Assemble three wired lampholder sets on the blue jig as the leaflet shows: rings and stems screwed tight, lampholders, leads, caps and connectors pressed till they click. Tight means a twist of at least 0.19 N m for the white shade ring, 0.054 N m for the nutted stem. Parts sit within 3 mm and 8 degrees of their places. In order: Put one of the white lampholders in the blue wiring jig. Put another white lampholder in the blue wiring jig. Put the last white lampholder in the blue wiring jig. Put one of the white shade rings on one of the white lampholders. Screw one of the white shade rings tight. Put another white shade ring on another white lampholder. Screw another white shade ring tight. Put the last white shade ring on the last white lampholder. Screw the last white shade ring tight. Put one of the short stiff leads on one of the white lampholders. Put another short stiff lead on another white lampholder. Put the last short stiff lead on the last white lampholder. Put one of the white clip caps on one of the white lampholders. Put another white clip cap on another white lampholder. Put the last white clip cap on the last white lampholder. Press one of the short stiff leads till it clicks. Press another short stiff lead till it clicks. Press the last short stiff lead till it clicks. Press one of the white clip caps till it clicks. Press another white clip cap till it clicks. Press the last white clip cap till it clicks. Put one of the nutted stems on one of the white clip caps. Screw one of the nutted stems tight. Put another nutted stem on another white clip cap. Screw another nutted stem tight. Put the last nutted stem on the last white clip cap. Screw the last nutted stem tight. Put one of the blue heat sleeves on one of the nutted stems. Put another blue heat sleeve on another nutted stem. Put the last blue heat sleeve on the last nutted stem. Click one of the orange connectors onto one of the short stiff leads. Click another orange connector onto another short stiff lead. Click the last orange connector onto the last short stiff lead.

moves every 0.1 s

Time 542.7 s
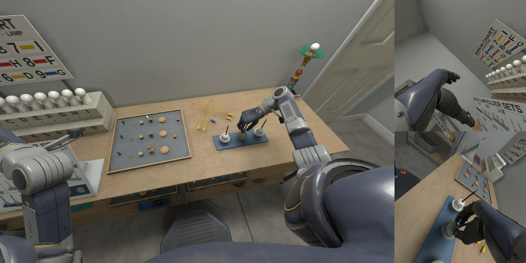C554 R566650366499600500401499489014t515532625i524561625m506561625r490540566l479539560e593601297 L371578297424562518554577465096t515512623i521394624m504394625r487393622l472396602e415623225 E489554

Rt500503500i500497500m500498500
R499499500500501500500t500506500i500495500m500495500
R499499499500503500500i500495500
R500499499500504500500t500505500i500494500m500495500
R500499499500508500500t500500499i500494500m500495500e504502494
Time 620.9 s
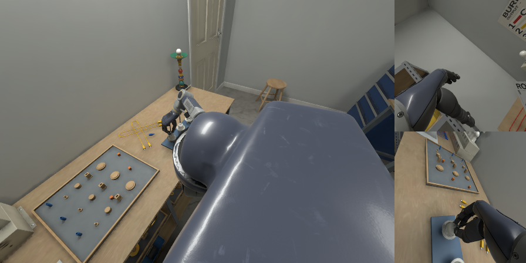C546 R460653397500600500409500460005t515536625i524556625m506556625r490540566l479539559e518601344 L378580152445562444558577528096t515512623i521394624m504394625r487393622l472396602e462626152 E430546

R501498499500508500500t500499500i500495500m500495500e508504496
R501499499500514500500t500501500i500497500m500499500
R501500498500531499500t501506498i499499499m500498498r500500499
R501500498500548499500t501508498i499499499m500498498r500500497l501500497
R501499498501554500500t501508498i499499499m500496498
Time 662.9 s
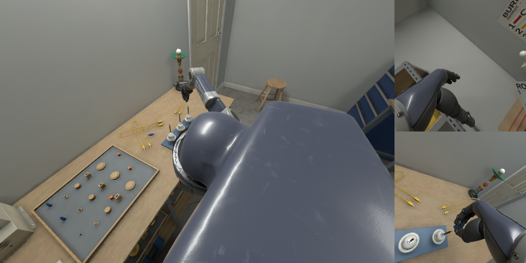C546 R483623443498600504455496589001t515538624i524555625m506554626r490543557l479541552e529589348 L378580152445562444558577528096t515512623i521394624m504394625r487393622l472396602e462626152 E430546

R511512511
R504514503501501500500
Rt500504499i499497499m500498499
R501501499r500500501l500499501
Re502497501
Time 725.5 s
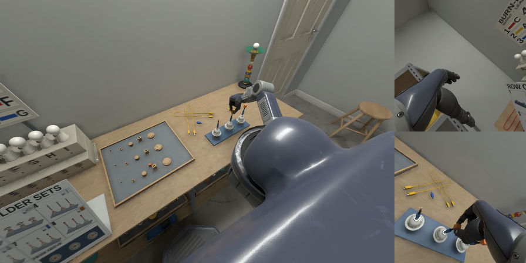C549 R552633407498600503449497586000t516535624i517555625m507545563r490543556l478542550e578604311 L356580217426562476564577498096t515512623i521394624m504394625r487393622l472396602e432625179 E457549

hold
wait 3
R499500499
R499502499
R500504499
R500506498
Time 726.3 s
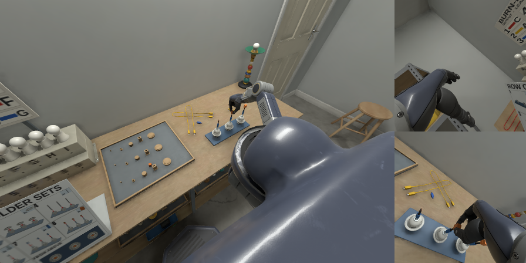C549 R552634407498600503449496586000t516535624i516556625m507545563r490543556l478542550e578605311 L356580218426562476564577498096t515512623i521394624m504394625r487393622l472396602e432625180 E457549

R500508498
R501510499
R501512499
R501514499
R501500500499500500500
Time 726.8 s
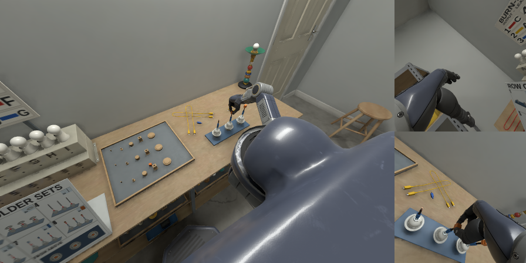C549 R552634408498600504449495586000t516536623i516556625m507545563r490543556l478542550e578605312 L356580218426562476564576499096t515512623i521394624m504394625r487393622l472396602e432625180 E457549

Rt503528487i506471484
hold
hold
hold
hold
R502501498
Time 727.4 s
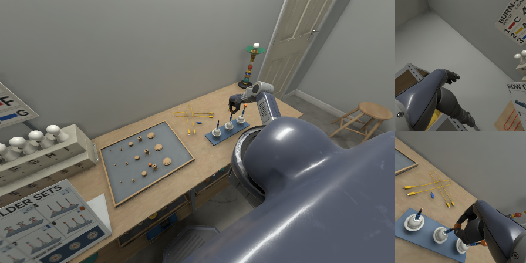C549 R552634407498600503449496586000t515535624i516556625m507545563r490543556l478542550e578605311 L356580218426562476564577498096t515512623i521394624m504394625r487393622l472396602e432625180 E457549

hold
R502500498
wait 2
Rt503522491i504478490
Rt501508498i501492498
Rt500499500i500501500
Rt500498500i499502500
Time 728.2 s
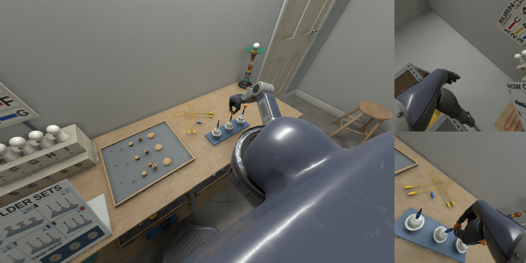C549 R552634407498600503449496586002t515534624i516558626m507545563r490543556l478542550e578605311 L356580218426562476564577498096t515512623i521394624m504394625r487393622l472396602e432625180 E457549

Rt500497499i500503499
Rt500496500i500503500
Rt500493500i499508499m500501503r500498504l501498502
Rt500495501i499507500m500499504r500499503l500498505
Rm500499508r500498507l500499504
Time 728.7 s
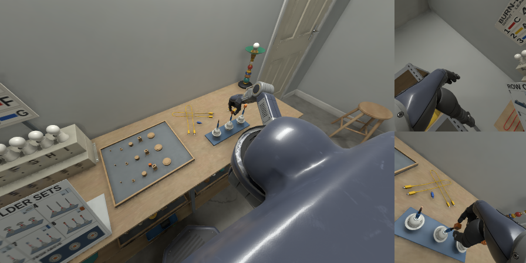C549 R553634407498600503449496586013t515527624i515566625m507544566r490542559l478540554e578605311 L356580217426562476564577498096t515512623i521394624m504394625r487393622l472396602e432625179 E457549

Rm500500505r500499504l500499506
Rm500501504r500500504
Rm500500502r500500502l501499504
Rm499500502r500500502
Rm499500502
R500496498m500500502r500499501
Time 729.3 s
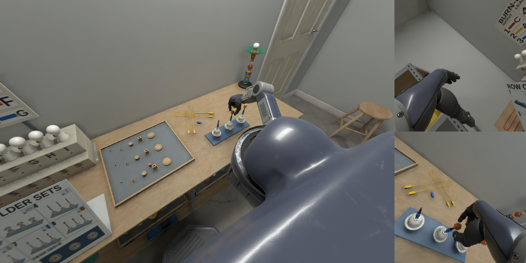C549 R553634407498600503449496586014t515527624i515567625m506544572r490541565l479539559e578605311 L356580217426562476564577498096t515512623i521394624m504394625r487393622l472396602e432625179 E457549

R500483498m500500502r500499501
R496472498
R479476494499501500500m500500501r500500501
R463488490499503500500e496502503
R453502487500504500500e491509500
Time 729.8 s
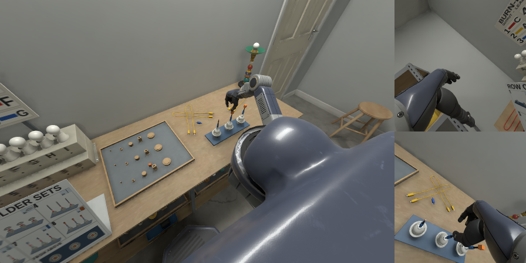C549 R544625405498600502451497587014t515527624i515567625m506544574r490540566l479539559e578603313 L356580217426562476564577498096t515512623i521394624m504394625r487393622l472396602e431625179 E457549

R450511487500504500500e486513499
R449515486499504500500e483514501
R450515486500504500500e482513502
R450515486500504500500e481513503
R450515484500504500500e480512504
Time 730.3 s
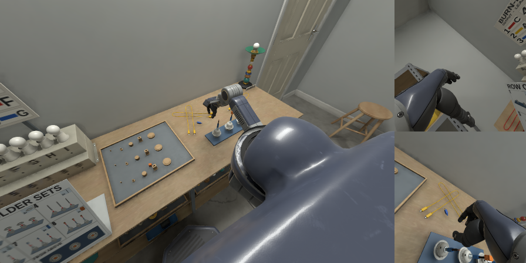C549 R517633398499600502458498591013t515527624i515567625m506544574r490540566l479539559e569611313 L356580217426562476564577498096t515512623i521394624m504394625r487393622l472396602e432625179 E457549

R451515482500504500500e480511503
R452515480500504500500
R454515478499504500500
R455515476499504500500
R455515473500504500500e478508502
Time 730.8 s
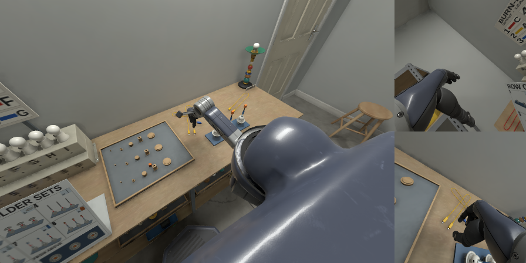C549 R491641386499600501465499594013t515527624i515567625m506544574r490540566l479539559e557617314 L356580217426562476564577498096t515512623i521394624m504394625r487393622l472396602e432625179 E457549

R456514471500504500500e479507502
R458514469500504500500e478507501
R460515467500504500500
R461514466500504500500
R462514464499504500500
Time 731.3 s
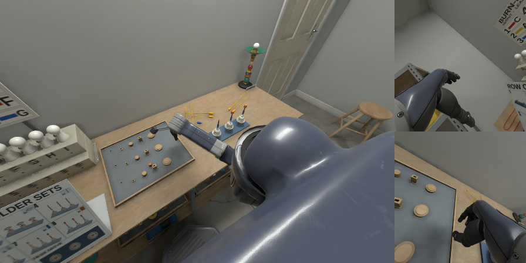C549 R468649369500600501473499596013t515527624i515567625m506544574r490540566l479539559e545621313 L356580217426562476564576498096t515512623i521394624m504394625r487393622l472396602e432625179 E457549

R463514463499504500500e476503502
R464514463500503500500e475501504
R464513463500503500500e473500504
R464514463499504500500e469498504
R465513465499504500500e468497503
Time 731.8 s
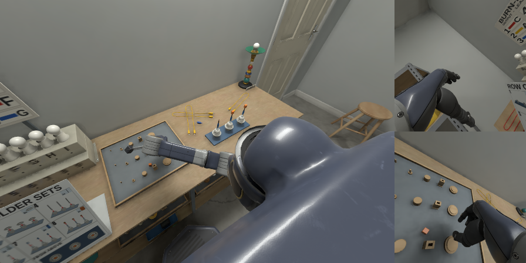C549 R448657349500600500479500598013t515527624i515567625m506544574r490540566l479539559e531622314 L356580217426562476564576498096t515512623i521394624m504394625r487393622l472396602e432625180 E457549

R468513468500503500500e469497502
R477514476500502500500e478498500
R488514486
R496509494
R500503498
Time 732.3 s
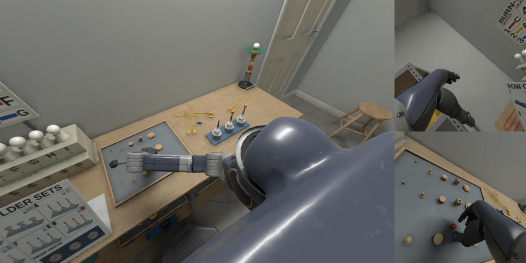C549 R437664338500600500483500599013t515527624i515567625m506544574r490540566l479539559e521621314 L356580217426562476564576498096t515512623i521394624m504394625r487393622l472396602e432625180 E457549

hold
hold
hold
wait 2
R502500501
hold
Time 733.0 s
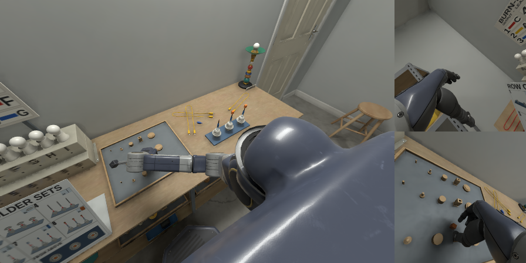C549 R438665338500600499483501599013t515527624i515567625m506544574r490540566l479539559e521621314 L356580217426562476564576498096t515512623i521394624m504394625r487393622l472396602e432625180 E457549

hold
hold
R499505501
R498512502
R499513501
R501511500
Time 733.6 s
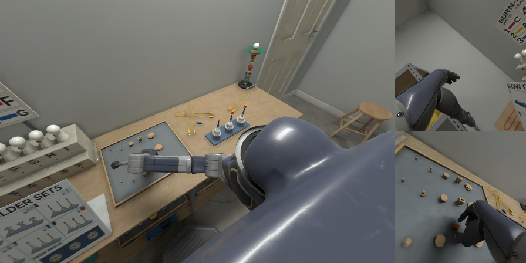C549 R437669339500600499483501599013t515527624i515567625m506544574r490540566l479539559e521622313 L356580217426562476564576498096t515512623i521394624m504394625r487393622l472396602e432625180 E457549

R501506499
hold
hold
hold
Rt500505500i500496500
hold
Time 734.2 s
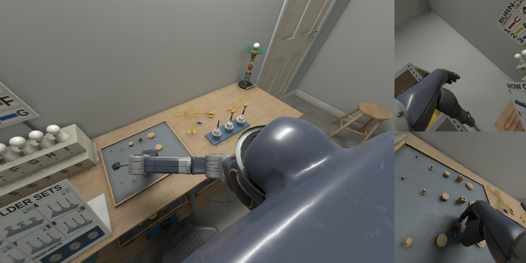C549 R437670339500600499483501598010t515529624i515565625m506544574r490540566l479539559e521622313 L356580217426562476564576498096t515512623i521394624m504394625r487393622l472396602e432625180 E457549

Rt500505500i500496500
Rt500504500i500496500
Rt500504500i500496500
Rt500504500i500495500
Rt500504500i501495500
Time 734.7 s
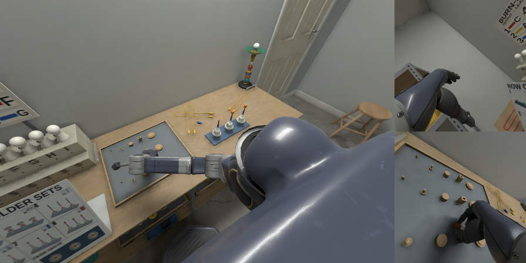C549 R437670339500600499483501598002t515535625i516560626m506544574r490540566l479539559e521622313 L356580217426562476564576498096t515512623i521394624m504394625r487393622l472396602e432625180 E457549

Rt500501500i500498500
Rt501511496i502489496m500500499r500500499l500501499
R501500500t503522491i504479491m500500497r500500497l500500498
Rt504530485i506472485l501500497
Rt503529487m500500497r500500497l501500497
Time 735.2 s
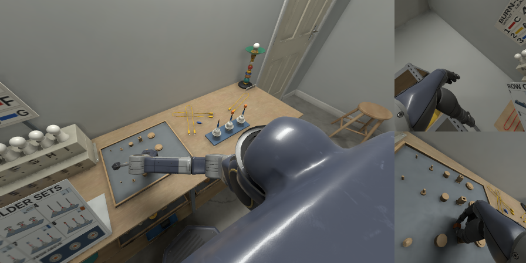C549 R437670339500600499483501598000t514537623i517558625m506544571r490540563l479539557e521622313 L356580217426562476564576498096t515512623i521394624m504394625r487393622l472396602e432625180 E457549

R502492501t504528487i503471485m500500497r500500497
R504479503i505472486m500500497r500500497l500500498
R511472512501498501500t507529486m500500497r500500497l500500498e510497507
R522476526501496501500e521498507
R530481535500496500500m500500497r500501497l500501498e528500504
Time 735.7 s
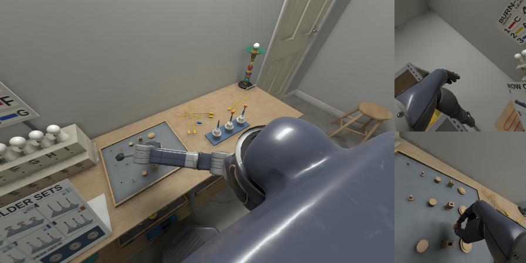C549 R443660347499600500479499598000t514537623i516558625m506544567r490540559l479539554e526621315 L356580217426562476564576499096t515512623i521394624m504394625r487393622l472396602e433625180 E457549

R533484538500495500500e528500502
R534485538501495500500e528498502
R533484538501495500500t506528487m500500497r499501498l500501498
R534484537501495500500
R536484535501495500500
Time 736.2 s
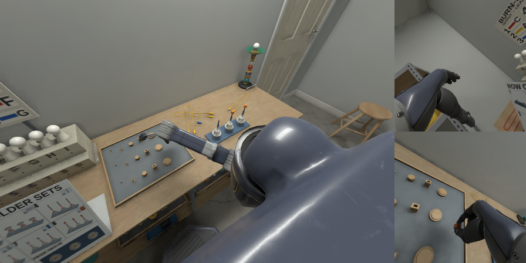C549 R461652368499600501470499595000t514537624i516558625m507544563r490542556l478541551e540620316 L356580217426562476564576498096t515512623i521394624m504394625r487393622l472396602e432625180 E457549

R538484533501494500500m500501499r500502499l500501499e525494502
R540484530501494500500e526493502
R542483527501495501500e526493499
R544483524501495501500
R546483520500494500500
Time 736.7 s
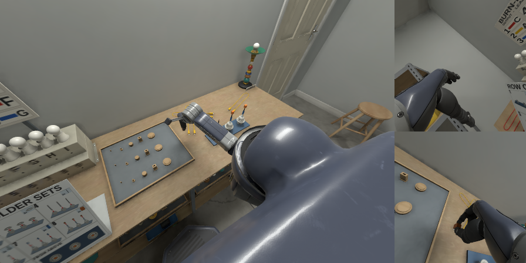C549 R483643384498600503460497592000t514537624i516558625m507545563r490543556l478542550e554617315 L356580217426562476564577498096t515512623i521394624m504394625r487393622l472396602e432625179 E457549

R547483517500494500500
R548484513501495500500e525493493
R549484510501495500500e526492491
R549484508500494500500
R550484507500494500500
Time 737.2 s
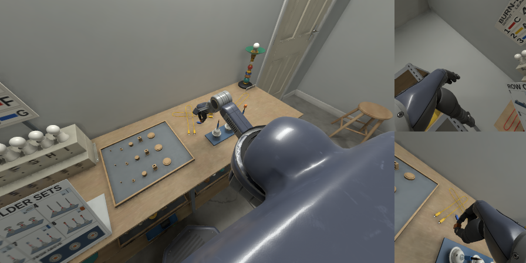C549 R509634391498600503450496587000t514537624i516558625m507545563r490543556l478542550e568614311 L356580217426562476564577498096t515512623i521394624m504394625r487393622l472396602e432625179 E457549

R549485505500495500500
R547485505500495501500
R540487504501496501500t507528487
R532490503501497500500e513491497
R520493502
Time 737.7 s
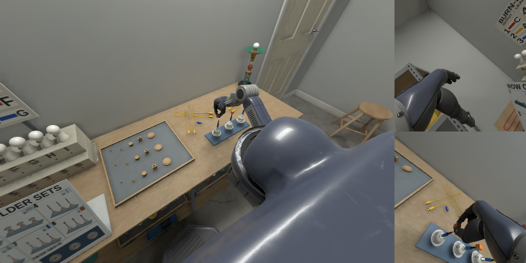C549 R531628394497600504444495582000t517537624i516558625m507545563r490543556l478542550e576609306 L356580217426562476564577498096t515512623i521394624m504394625r487393622l472396602e432625179 E457549

R508496500500499500500
R501499499
hold
hold
hold
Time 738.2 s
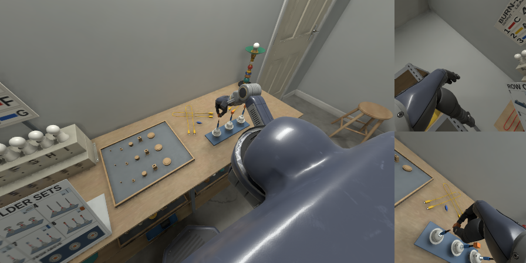C549 R531628394497600504443495582000t518537624i516558625m507545563r490543556l478542550e577609306 L356580217426562476564577498096t515512623i521394624m504394625r487393622l472396602e432625179 E457549

hold
R500499498
Rt502528487
hold
hold
R500501498499498499500
